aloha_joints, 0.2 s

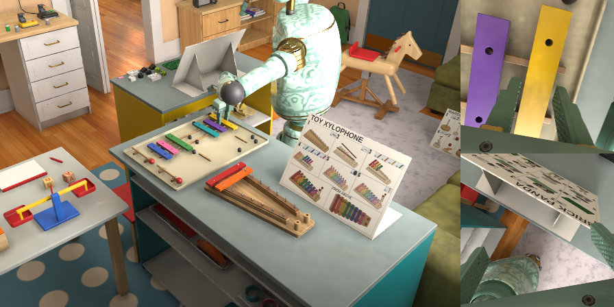R joints 58 126 -18 137 -85 86 -174, 327 -363 382, 41 -2 -91, -2 -100 1, 110. L joints 86 47 -108 129 -146 82 24, 384 170 28, 13 -12 -99, -67 -74 0, 36. Torso joints 286. Base. Camera 196 2119 1127, 6 -83 -55, -100 -8 0
[1.505, 0.815, -1.877, 2.247, -2.556, 1.431, 0.411, 0.32, 1.013, 2.202, -0.322, 2.399, -1.491, 1.509, -3.044, 1.00, 0.286, 0.000, 0.000, 0.000]

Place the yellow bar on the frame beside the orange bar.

[1.497, 0.815, -1.879, 2.242, -2.563, 1.425, 0.412, 0.32, 1.018, 2.204, -0.322, 2.399, -1.490, 1.509, -3.044, 1.00, 0.286, 0.000, 0.000, 0.000]
